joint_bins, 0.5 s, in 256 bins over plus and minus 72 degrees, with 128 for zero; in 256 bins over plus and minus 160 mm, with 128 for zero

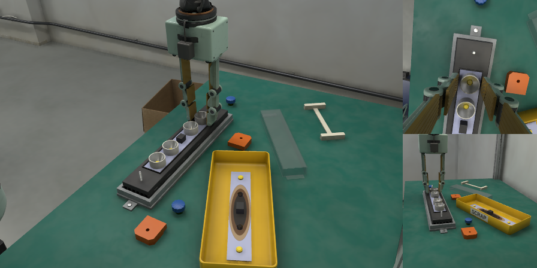R joints 48 43 120 0 17 -47, 466 -489 69, 0 0 -100, -2 -100 0, 47. Torso joints 166. Camera -242 -914 578, 70 42 -57, 49 -87 -4

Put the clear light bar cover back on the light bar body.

128 125 127 128 132 128 102 128
